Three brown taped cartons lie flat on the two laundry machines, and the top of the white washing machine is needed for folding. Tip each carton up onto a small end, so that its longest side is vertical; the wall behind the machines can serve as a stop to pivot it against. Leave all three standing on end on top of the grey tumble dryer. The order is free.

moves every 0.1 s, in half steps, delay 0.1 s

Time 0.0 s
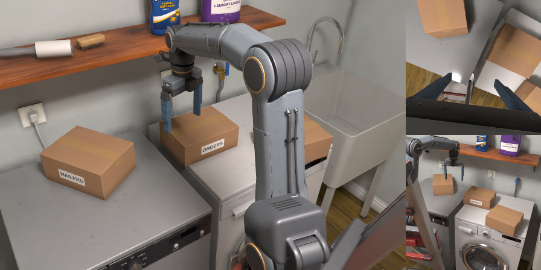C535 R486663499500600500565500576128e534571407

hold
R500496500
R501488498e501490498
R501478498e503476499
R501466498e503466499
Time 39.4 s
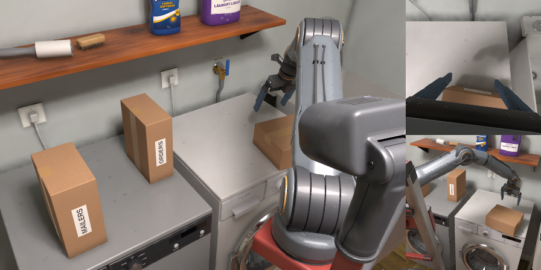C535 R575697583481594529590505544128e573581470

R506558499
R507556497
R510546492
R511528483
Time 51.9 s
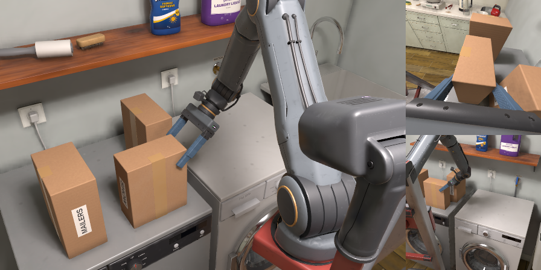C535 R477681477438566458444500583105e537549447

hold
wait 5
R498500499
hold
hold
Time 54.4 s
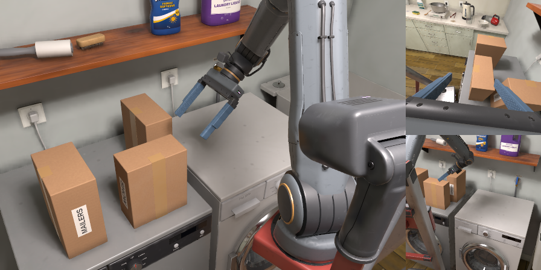C535 R492648472438566459445500583128e549531424

hold
hold
hold
hold
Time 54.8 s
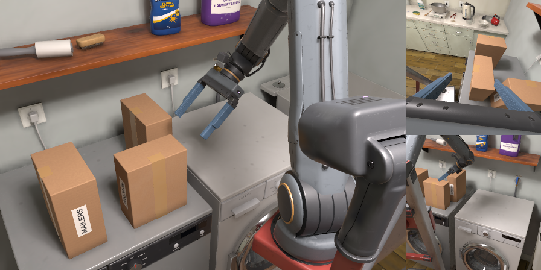C535 R492648473438566458444500583128e549531424

hold
hold
hold
hold
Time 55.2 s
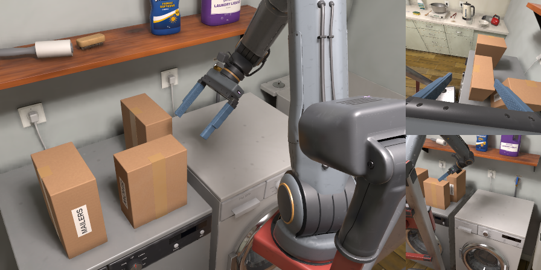C535 R492648473438566458444500583128e549531424

done
